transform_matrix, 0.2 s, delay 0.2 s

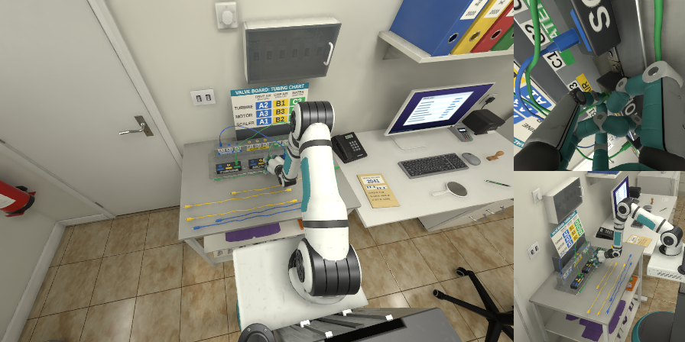R 687 -42 896, 89 9 -44, -17 97 -16, 14, tips 0 -4 144, 26 -8 108, 16 21 108, -5 14 145, 20 7 93. Base. Camera 16 172 1732, 58 -12 -81, -20 -98 0
matrix: -0.416 -0.175 0.892 0.687 -0.219 0.972 0.088 -0.042 -0.882 -0.158 -0.443 0.896; gripper: 0.014; thumb: 0.000 -0.004 0.144; index: 0.026 -0.008 0.108; middle: 0.016 0.021 0.108; ring: -0.005 0.014 0.145; little: 0.020 0.007 0.093
base: 0.000 0.000 0.000

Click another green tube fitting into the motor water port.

matrix: -0.414 -0.175 0.893 0.686 -0.219 0.972 0.089 -0.042 -0.883 -0.159 -0.441 0.897; gripper: 0.032; thumb: 0.000 -0.021 0.144; index: 0.026 -0.008 0.109; middle: 0.016 0.022 0.108; ring: -0.012 0.020 0.146; little: 0.020 0.007 0.094
